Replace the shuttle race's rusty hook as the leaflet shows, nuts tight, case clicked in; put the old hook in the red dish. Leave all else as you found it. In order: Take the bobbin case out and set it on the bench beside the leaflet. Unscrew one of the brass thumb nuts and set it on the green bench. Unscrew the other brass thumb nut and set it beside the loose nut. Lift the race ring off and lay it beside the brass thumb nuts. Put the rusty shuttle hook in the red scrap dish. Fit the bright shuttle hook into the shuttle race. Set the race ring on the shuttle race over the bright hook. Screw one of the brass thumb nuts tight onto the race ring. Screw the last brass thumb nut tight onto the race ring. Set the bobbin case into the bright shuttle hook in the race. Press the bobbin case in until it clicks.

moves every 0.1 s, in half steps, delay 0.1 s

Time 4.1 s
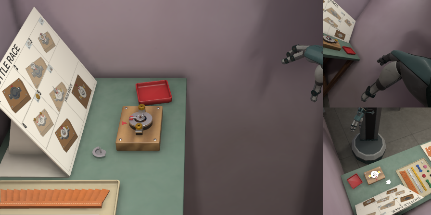C537 R577670502470588537453453574096t515488623i521606624m504606625e573574514

hold
B504500495
B513500481
B526499463
B537498447
R497502505 B544498437
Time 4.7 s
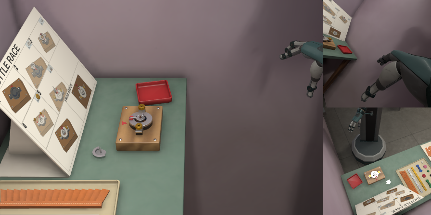C537 R575670510474588540460453578096t515488623i521606624m504606625e572574523

B546497435
B544497437
B538498447
B528499463
B515499480
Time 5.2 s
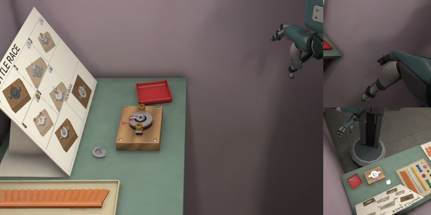C537 R571671532483588544477453585096t515488623i521606624m504606625e572574545

R502498497
R503498495
hold
hold
hold
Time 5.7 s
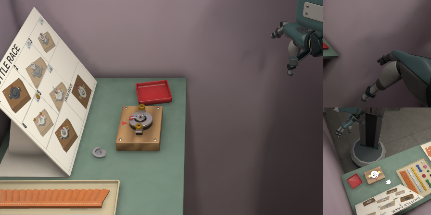C537 R572671533483588544478453585096t515488623i521606624m504606625e572574546

Rm500498500
Ri498500500m500481499
Ri496500500m500456485
Ri495500500m501444462
Rm502457456
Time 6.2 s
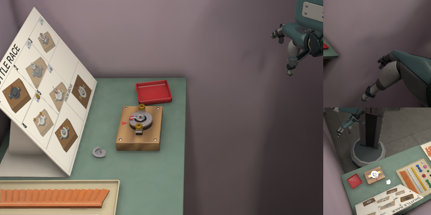C537 R572671533483588544478453585081t515488623i518606624m504563611e572574546

Ri498500500m502481467
Rm501495486
Rm501498493
Rt500501500i499499500m500500495
R496500500500498500500t500511501i499489501
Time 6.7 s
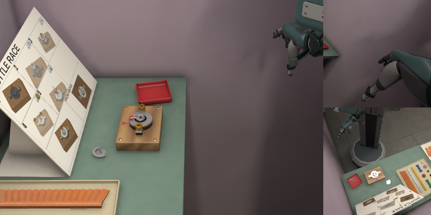C537 R572671533483588544478453585071t515488623i516605624m506543576e572574546

R488502497500494500500t500514501
R473506495498488499500t500515501i500485501
R456508492497482498500t500513500i500487500
R437510488498474496500t500513500i500487500
R422514483498468496500t500513500i500488500
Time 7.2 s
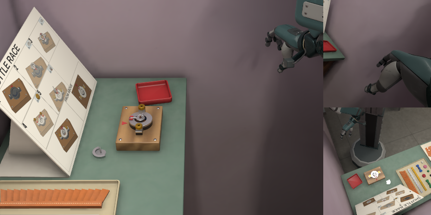C537 R563672531479589540466454582041t515508624i515584625m506544574e562573542

R413516482498466496500t500512500i500488500
R408516482496466495500t500510500i500488500
R408516482496466495500t500509500i500488500
R409516480498468496500t500509500i500489500
R409516480498470496500t500509500i500495500
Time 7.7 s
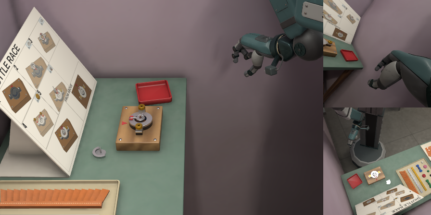C537 R539677526472591531441458569016t515524625i515566626m506544574e541567530

R409514480498472496500t500503500
R409514480496474495500t501513497i502485496m500500499
R407514479498476496500t500504500i500497500m500500501
R407516479499476495500t502518494i503483494m500500499
R409516480499478495500t499497501i499504501m500500501
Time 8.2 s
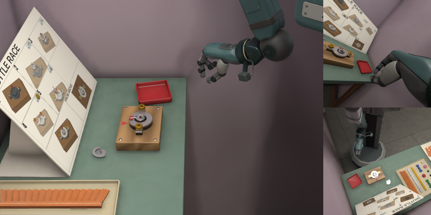C537 R515681521470593523425462554000t516536623i516556624m506544574e528561516

R409514480499480495500t499496501i499506501
R409514480499482495500i498509503
R407516479499482495500
R407516479499482495500
R416514480499486495500
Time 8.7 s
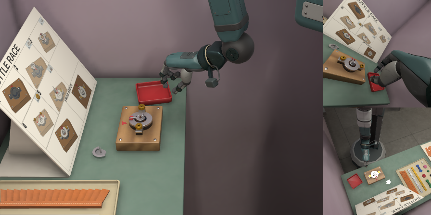C537 R491686516471594517415467541005t515532624i515561625m506544575e521558505

R427512482499488497500
R446512486499490497500
R466512491499494497500
R480510495499498497500
R489510498499498497500
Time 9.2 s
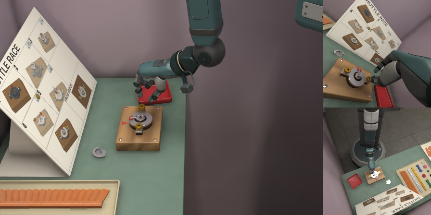C537 R479689513473595514411470535006t515532624i515561625m506544575e518559500

R494510499
R497508498498500499500
R498508499
R500510500499500497500
hold
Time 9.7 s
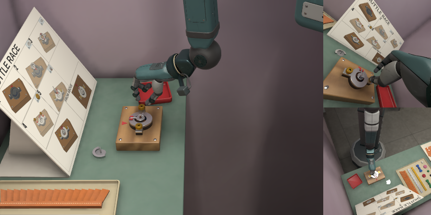C537 R478692513475596513410472534006t515532624i515561625m506544575e518561499

hold
R500500500
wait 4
R500504496498500499500
R499508490499498497500
R498516485499496495500
R496522479499496495500
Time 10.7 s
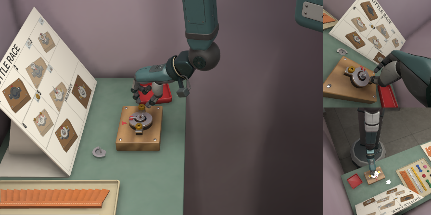C537 R478693511476596512410473533006t515532624i515561625m506544575e518562498

R496526484498496496500
R498528492
R500522496
R499512497
R500508500
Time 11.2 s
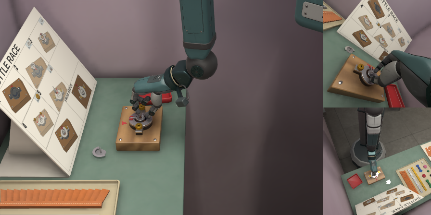C537 R477699508478597511408476532005t515533624i515561625m506544575e518566496

hold
Rt501503501i501495500
hold
Ri501495500
Rt500503500i500495500
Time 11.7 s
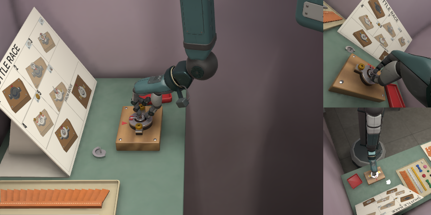C537 R477699508479597511408476532000t515537624i516557626m506544575e518567496

R500502500t500499500i500499499
Rt501511496i502487495m500500498
Rt503524489i505475487m500500497
Rt505532483i507468481m500500497
Ri506471483m500500497
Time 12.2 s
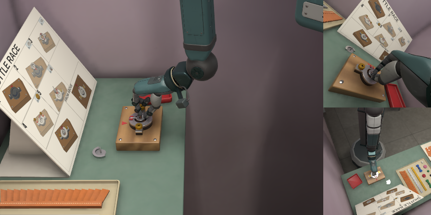C537 R477700508478597511408476532000t515540623i517553624m506544572e518567496

Ri506471483m500500497
Rm500500497
R498500499m500500497
R498496499m500500497
R498494499
R498490499m500500497
R498488499
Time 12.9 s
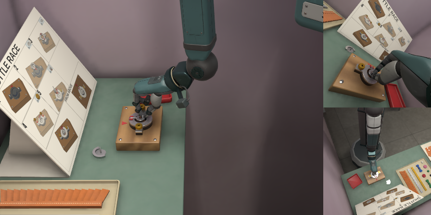C537 R477699508479597511408476532000t515541623i517553624m506544567e518567496

R498484499
R500490500t505529485m500501498
R499494502
R499496502
hold
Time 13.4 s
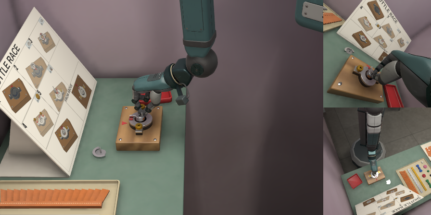C537 R477697508478597511408476532000t514541623i517553624m506545564e518564496

hold
hold
R500494500t505523489i505477488m500500499
R500488500t504517493i503483492
R500484500t503513495i502487494
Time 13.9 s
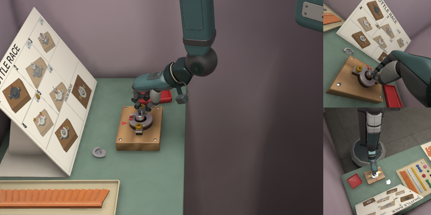C537 R477695508478597511408476532000t515540623i517553624m506545563e517563496

R503482499t503510497i502490496
R500482500t502508497i501492497
R500486500t502507498i501493498
R500492500t501506498i501495498
R500496500
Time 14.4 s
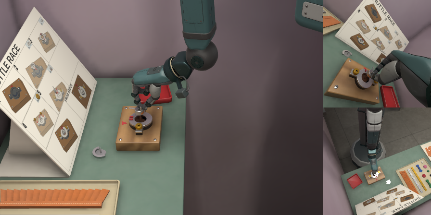C537 R477692508478597511408476532000t516539623i516553625m506545563e517559497

Rt501505498i501495498
Ri501496499
hold
R497492501t500504499
R493486500501498498500m500500501
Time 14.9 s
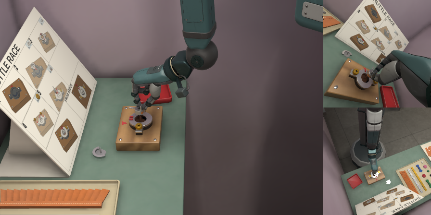C537 R477691508478597511408476532000t516539623i517554625m506545563e517559497

R478488501502496497500
R462492501500494496500
R441496502500492493500
R426498502502490489500
R419498502502490489500
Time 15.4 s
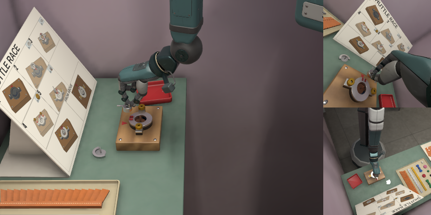C537 R465690509483598511405481526000t516539624i517554625m506545564e516556494

R420500501502490489500
R432506501501492491500
R449516499501494494500
R471538499
R487558499501498498500
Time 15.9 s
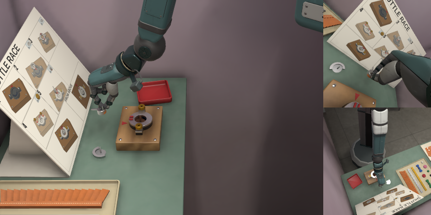C537 R450694509490599511403488520000t516539624i517554625m506545564e516563491

R497566501
R500560500
R500544500
R501528498
R500516500
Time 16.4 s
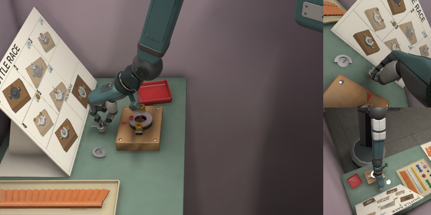C537 R449707509490599511403488519000t516539624i517554625m506545564e518578490

R502512501t500504499i500497499
Rt500501500i500499500
Rt500499500i500501500
Rt500497500i500504500
Rt500496500i499505500
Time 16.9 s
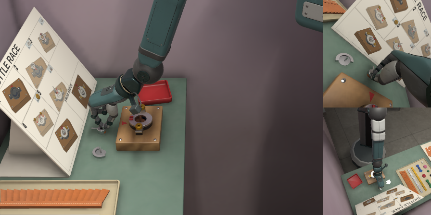C537 R450708509490599511403488519000t516537624i517554625m506545564e519579490

hold
Rt500499500i499505501
Ri500504501
hold
hold
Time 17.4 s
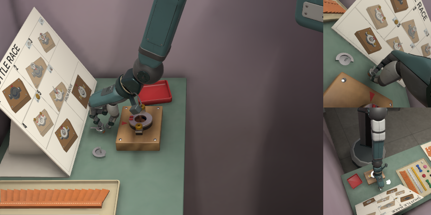C537 R450708509490599511403488519003t515534624i517558625m506545564e519579490

Ri500503501
hold
Ri500502500
hold
R500496500
R500486500
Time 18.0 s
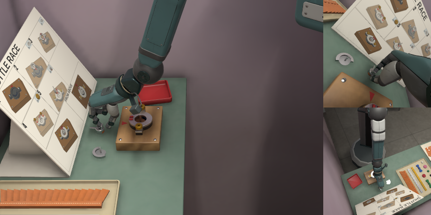C537 R450708509490599511403488519003t515534624i517560625m506545564e518579490

R498472499m500500501
R498458499t500499500i499501500m500499505
R502446501499500502500t500498500m500500504
R507438504501502503500t500495500i499503500m500499506
R519450507500504507500m500500504
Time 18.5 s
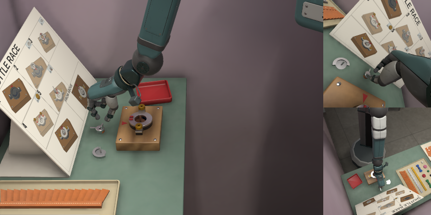C537 R450698509489599511403487520005t515533624i516561625m506545568e516566491

R532468510500506512500m500500502
R543486514501510514500m500500502
R551496519500512516500m500500502
R554500519497512510500
R552502518495512501500m500500502
